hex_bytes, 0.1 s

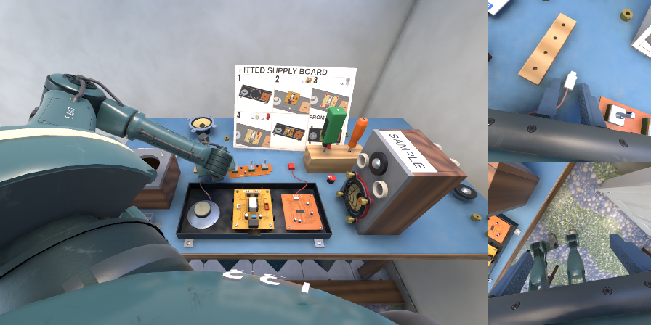R 389 215 104, 0 100 0, 77 0 -64, 110. L -104 507 484, -19 76 63, 96 0 28, 27. Base. Head 40 45. Camera 523, 0 70 71, 100 0 0

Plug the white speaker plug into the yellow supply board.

800800800800800800000800800800800800800FF8800800800800800
